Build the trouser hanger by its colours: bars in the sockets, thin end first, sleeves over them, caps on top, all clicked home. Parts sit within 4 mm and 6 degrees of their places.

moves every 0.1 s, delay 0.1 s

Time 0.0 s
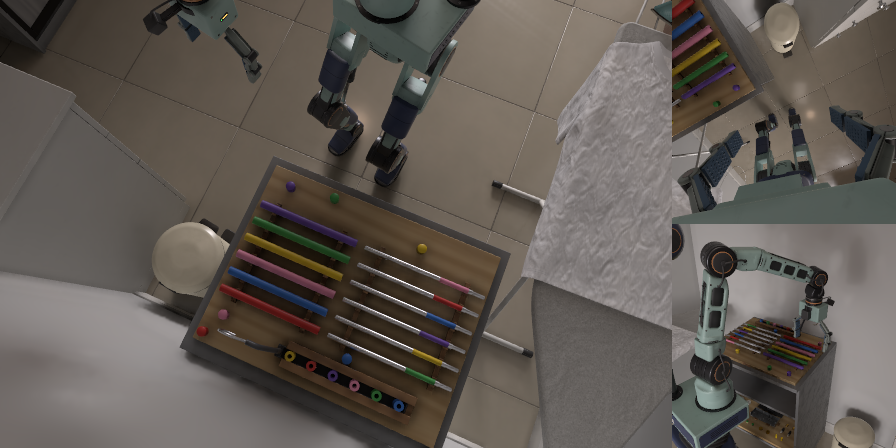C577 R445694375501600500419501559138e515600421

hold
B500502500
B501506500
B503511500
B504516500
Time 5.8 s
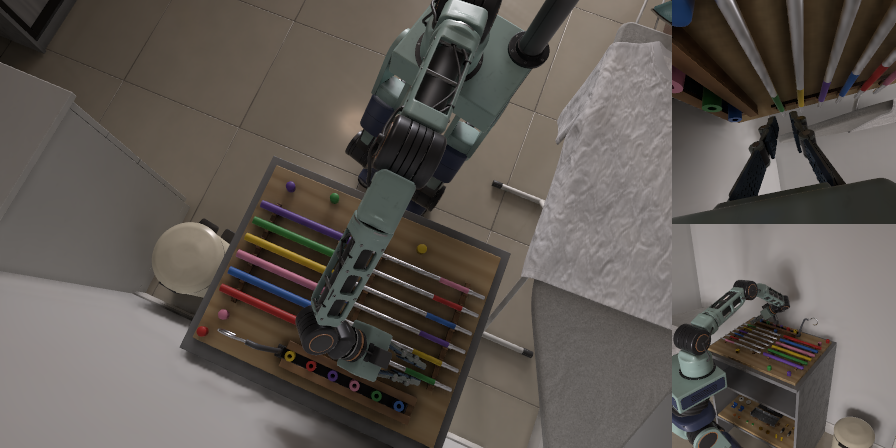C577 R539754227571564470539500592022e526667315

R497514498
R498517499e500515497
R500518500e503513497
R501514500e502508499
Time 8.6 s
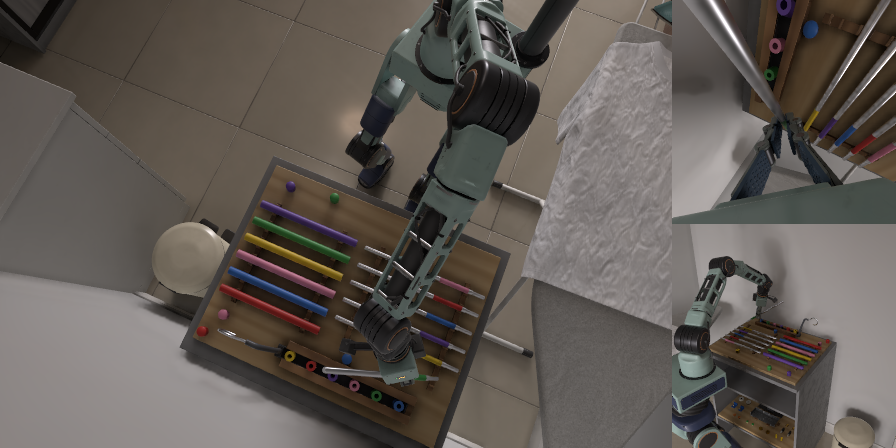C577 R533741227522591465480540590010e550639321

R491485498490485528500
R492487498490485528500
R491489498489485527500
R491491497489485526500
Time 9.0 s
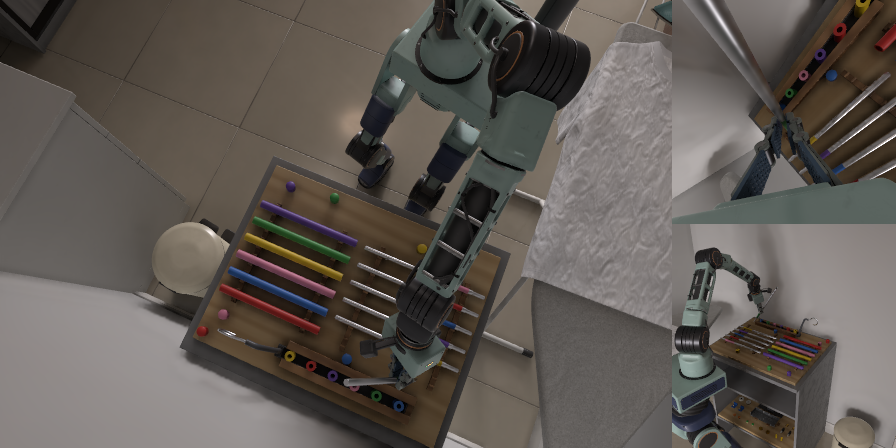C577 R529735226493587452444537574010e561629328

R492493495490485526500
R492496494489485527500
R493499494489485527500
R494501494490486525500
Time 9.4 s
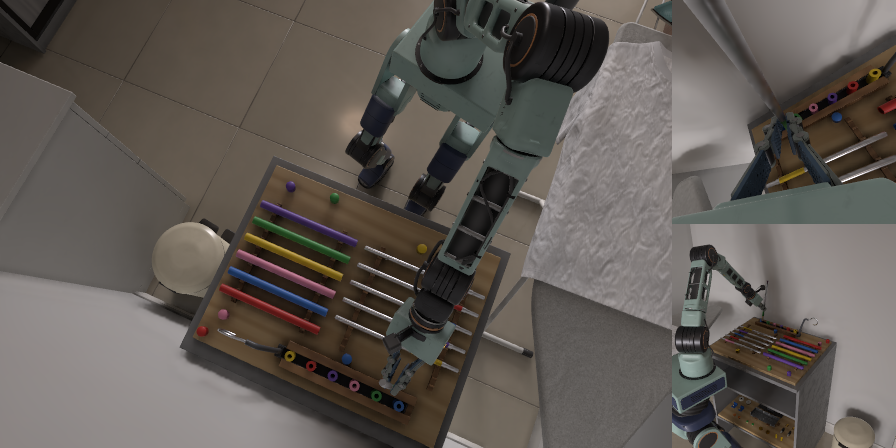C577 R525733225474571435417519553010e564625332

R497502494492489519500
R499502495494493512500
R499501498497497506500
hold
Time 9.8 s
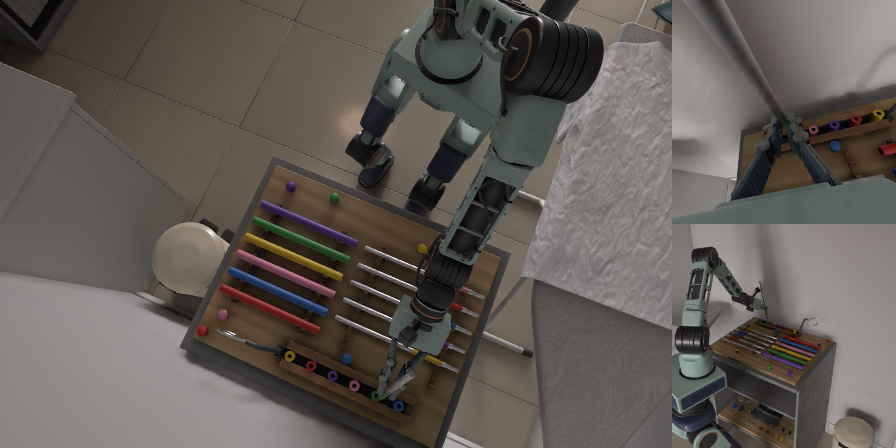C577 R524734222468556424408501539010e564627330

hold
hold
hold
R499505500
R498510500
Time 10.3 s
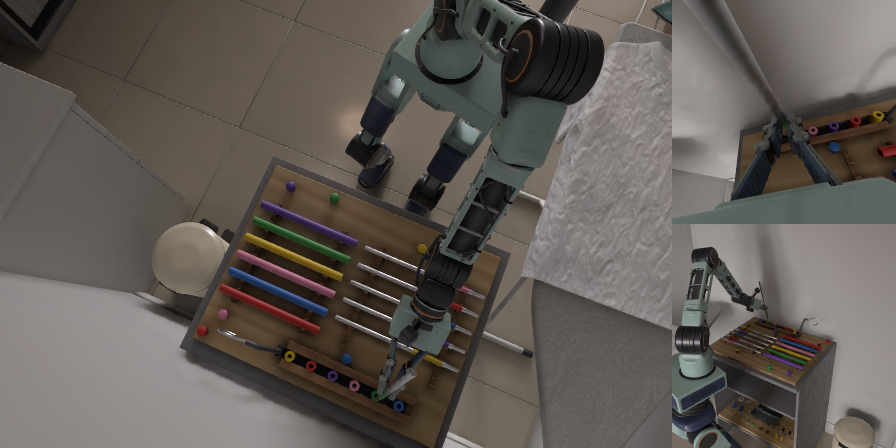C577 R524734223468556423408501539010e565628329

R499511500
R500507501
R500504502e497501499
R500502503e497500501
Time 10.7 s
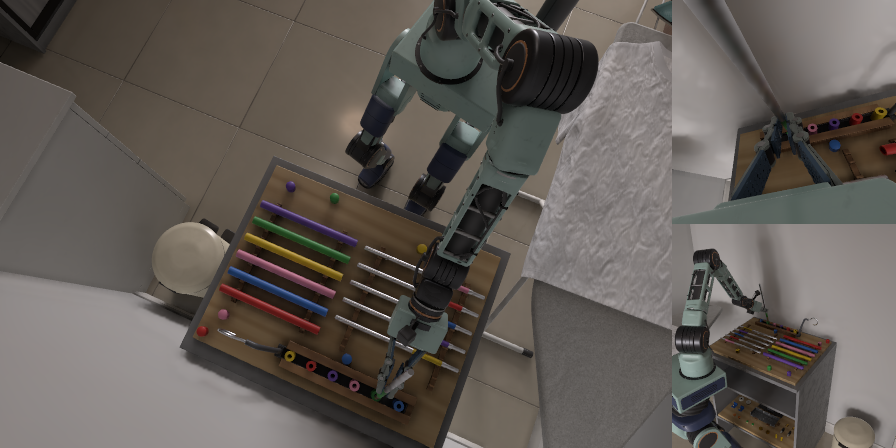C577 R524738223468556423408501539010e564630327

R501501503e499499501
R501501501501500500500e500499501
R498500495508500497500
R495500489514500494500
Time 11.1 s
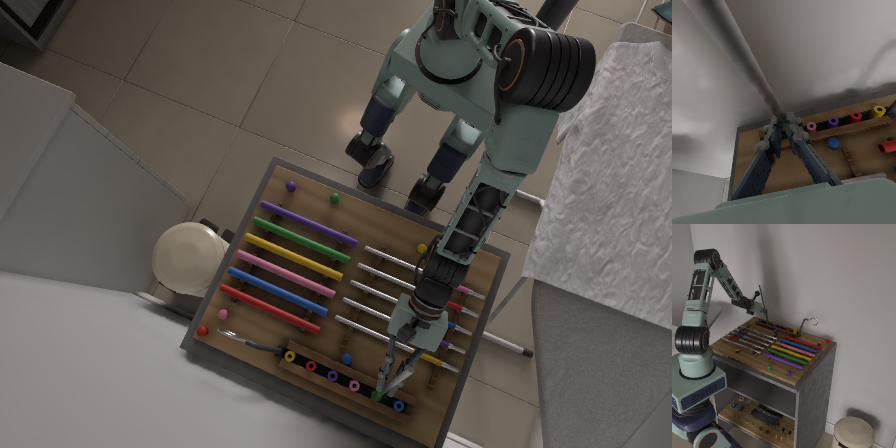C577 R524738223468557425408500539010e563630328

R493499484517500493500
R493500483516500493500
R496500490509500496500
hold
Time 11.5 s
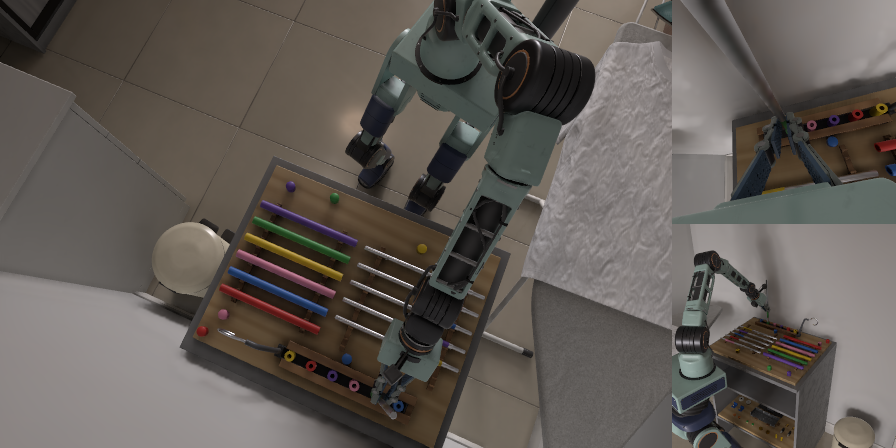C577 R521738217476577441408501539010e564633325

hold
hold
R500506499
R500512499
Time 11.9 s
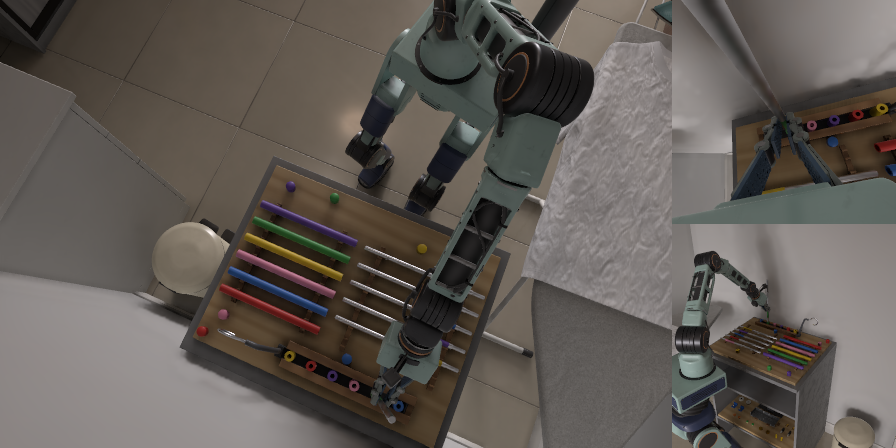C577 R521738217475577441408501539010e564634325

R500514500
R500512501
R500513501501500499500
R501514501502500499500
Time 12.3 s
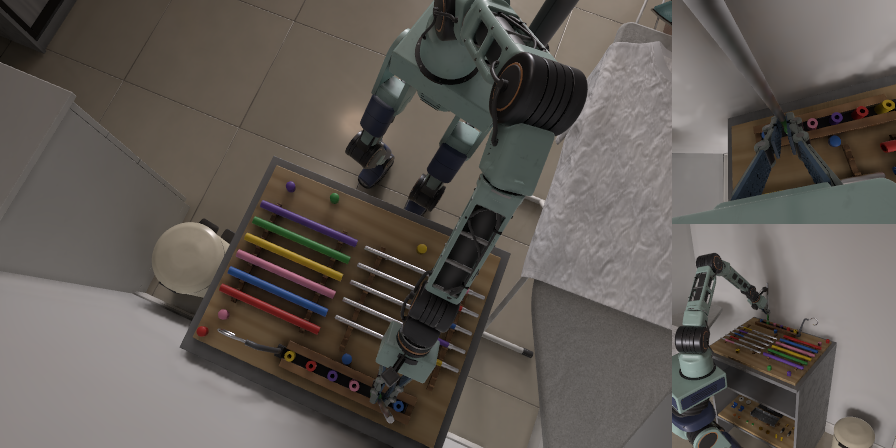C577 R521743217475576440408501539010e563636323

R501517502503500499500
R501518503
hold
hold
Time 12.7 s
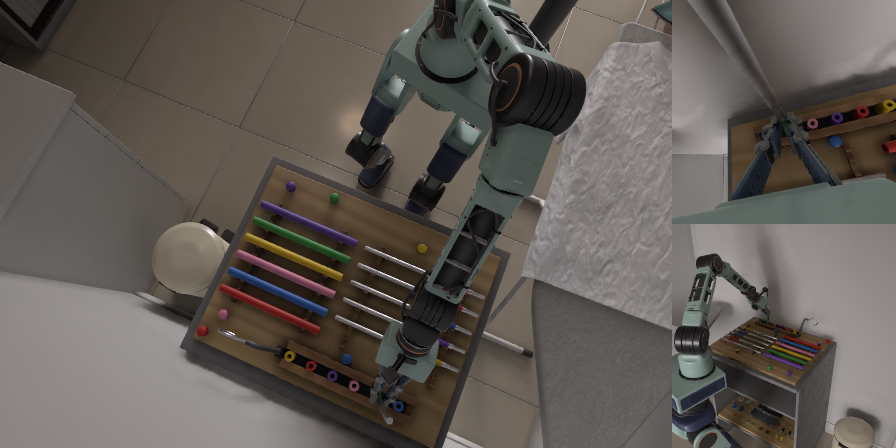C577 R521744217475576440408501539010e563637322

R501510501503500499500
R500503501502500499500
R500499500501500500500
R500498500
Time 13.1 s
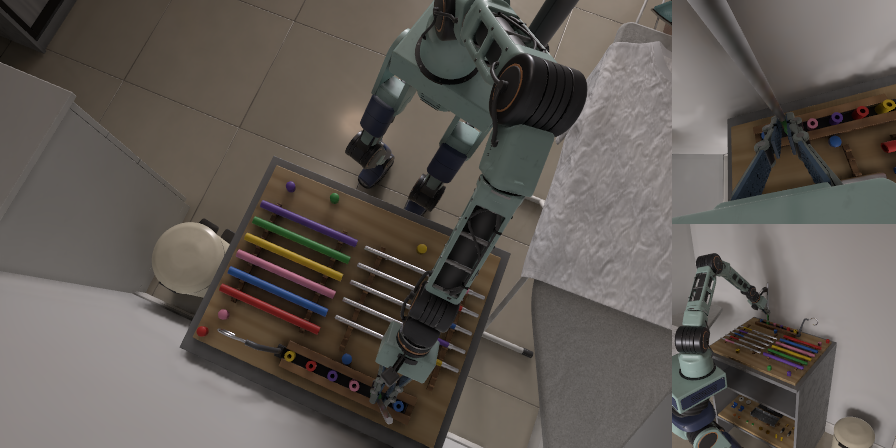C577 R521743217475576440408501539010e563637322

R500497500
hold
hold
R500498500500500500513
hold
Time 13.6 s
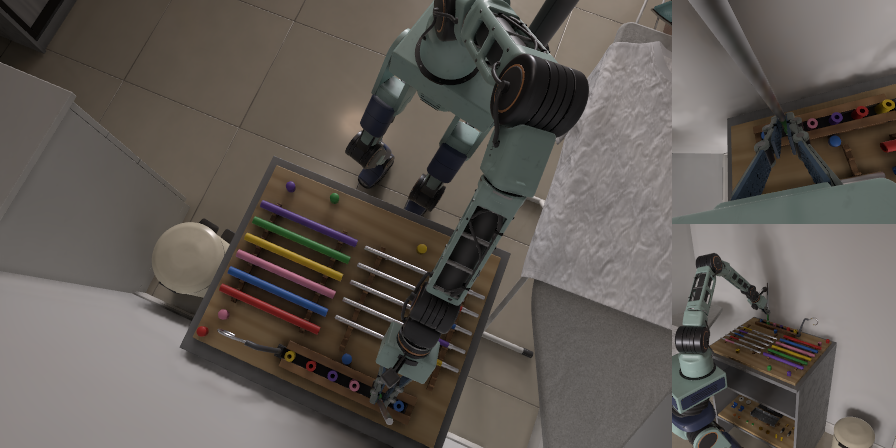C577 R521743216475577441408500539010e564637323

hold
hold
R502501504
R504500509
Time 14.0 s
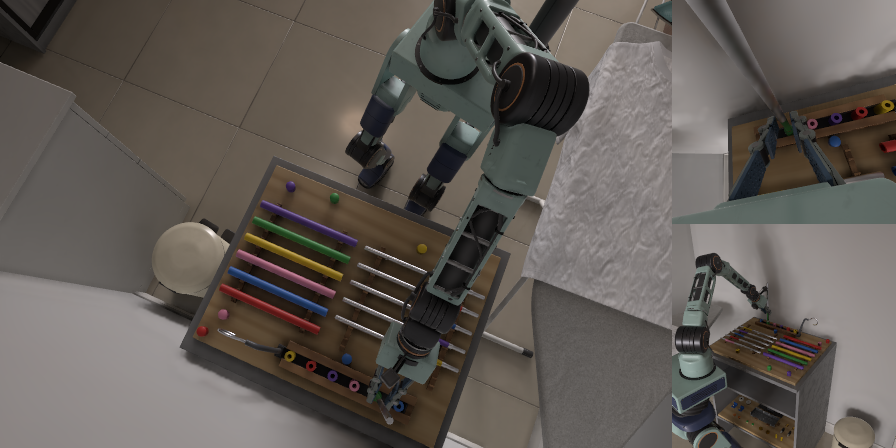C577 R521743216475577441408501539023e564636323

R507500516500501499500
R510500523501502496500
R511501523504506491500
R508501518507512484500
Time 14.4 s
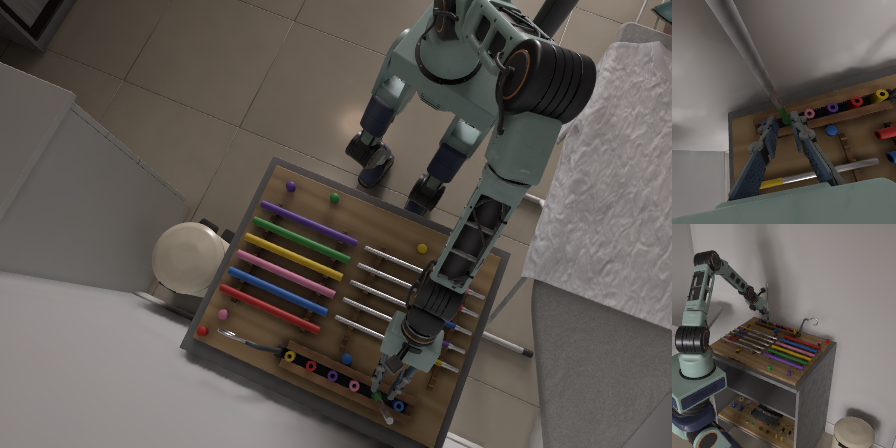C577 R524743223476578442409503541023e564632326

R508502511509516479500
R508502509510518476500
R510503508510519475500
R510503508510519475500
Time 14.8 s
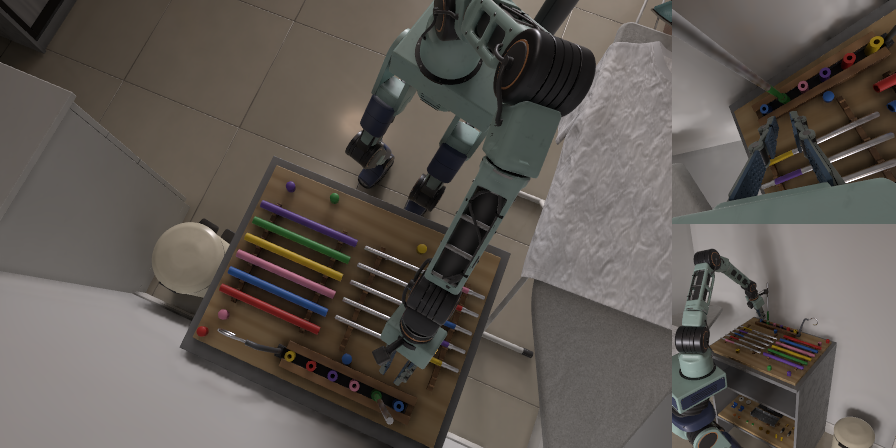C577 R528743229489589456424521561023e563631327

R511504508510518475500
R512504507510518476500
R512505507510518476500
R512506507510519475500
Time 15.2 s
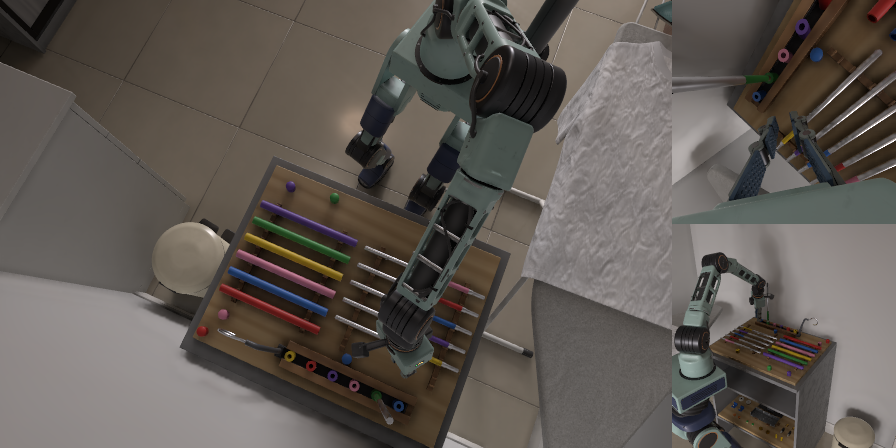C577 R533745233513594470455533583023e555636323

R511507506509519474500
R511507505509518475500
R510508505510518475500e477520493
R509509504510518475500
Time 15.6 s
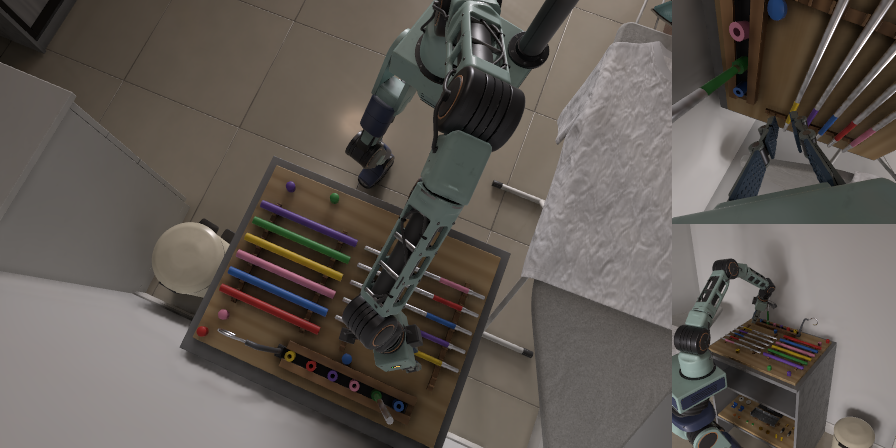C577 R538747235540588476493529595023e545643320

R507511503509519475500
R505511502509519476500
R504509502508516479500
R502507500505511485500
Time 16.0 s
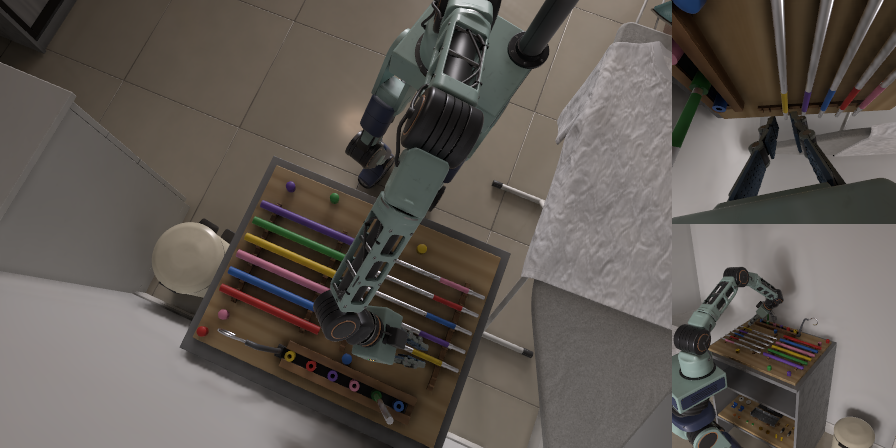C577 R541751236563572473528511595023e534652318

R501504500503506491500
hold
hold
hold
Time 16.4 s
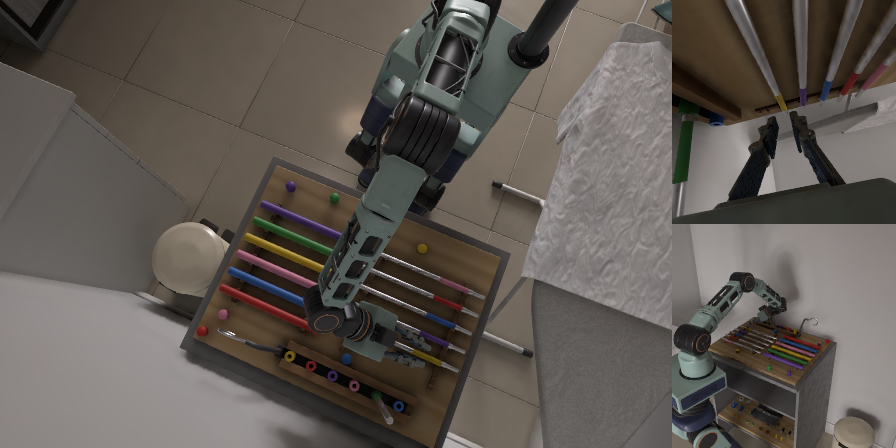C577 R542753236571564469540500592023e529656318

hold
hold
R500510500
R501520500
R501523500
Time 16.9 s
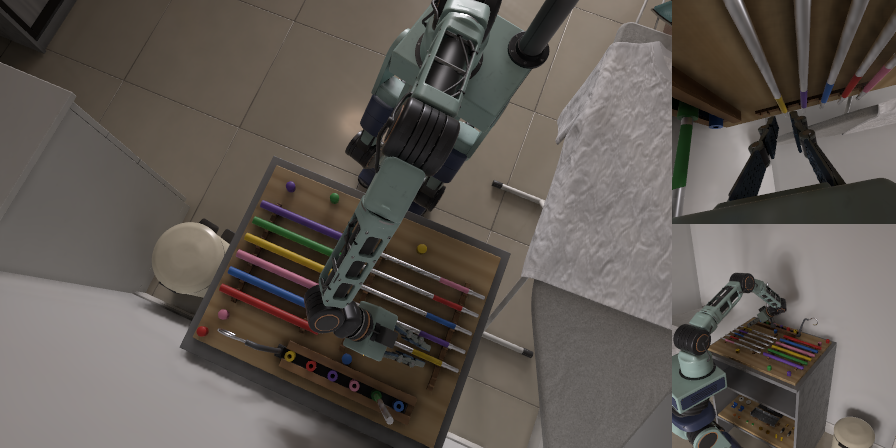C577 R542756237571564470539500592023e529657317

R500519500
R499514500
R500509500
R500505500
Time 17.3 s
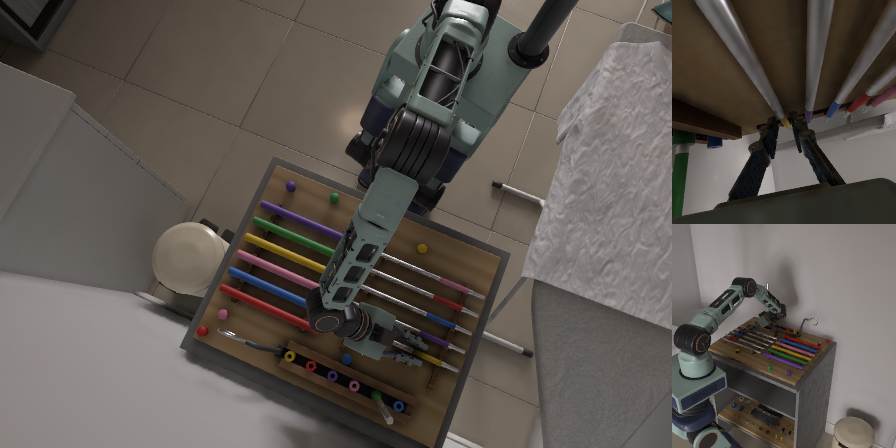C577 R542763236571564470539500592023e527663316

hold
hold
R500500500500500500477
hold
hold
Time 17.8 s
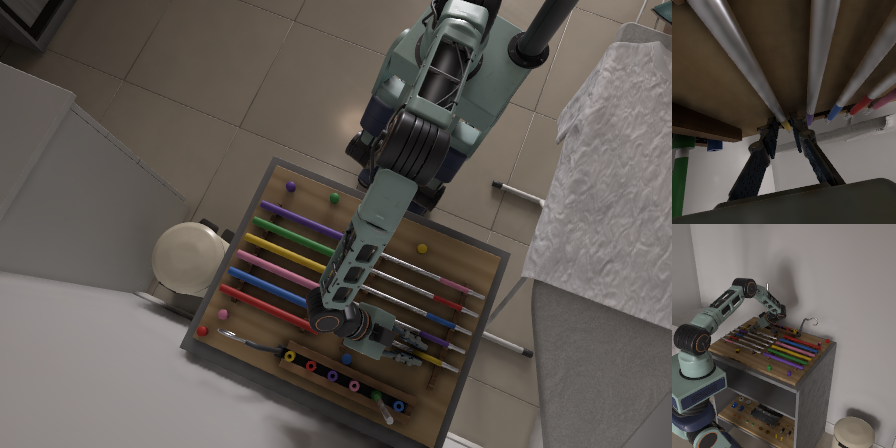C577 R542764236571564470539500592023e527664315

hold
hold
hold
hold
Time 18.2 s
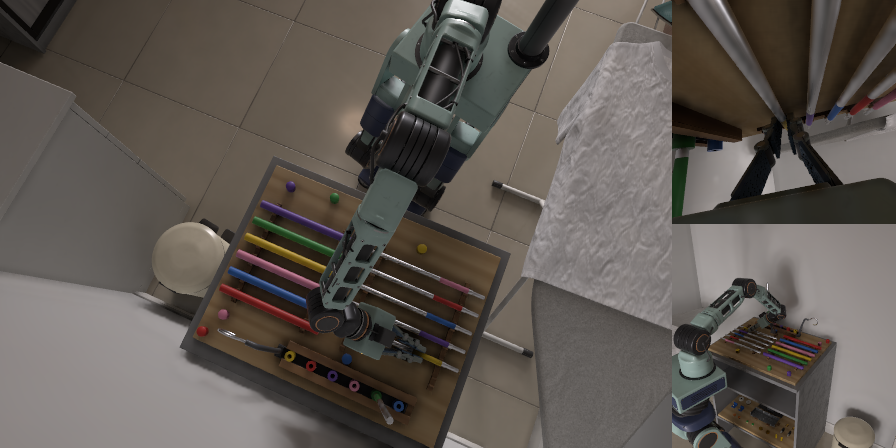C577 R542764236571564470539500592010e527664315

hold
R500493500500500501500
R500485500500499503500
R497477501499497509500
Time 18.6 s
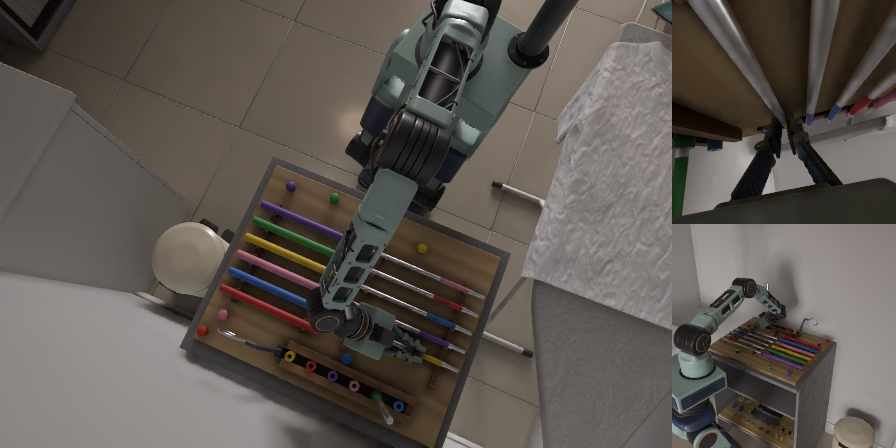C577 R542764236570564470539501592010e528663316

R492473502498494516500e524466505
R484472502496492523500e532461508
R477475504495490528500
R468477505495489530500
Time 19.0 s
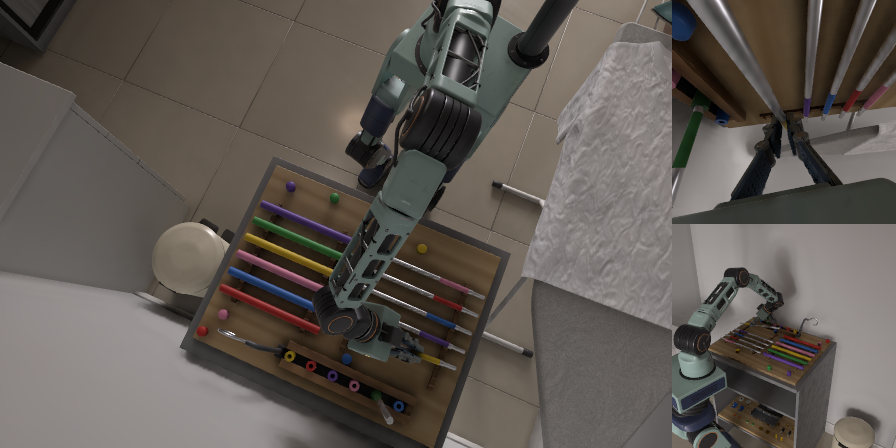C577 R539753237557577471531512594010e537649318

R460478506495490531500
R454479506495490531500
R451480507495490530500
R448482507495489530500
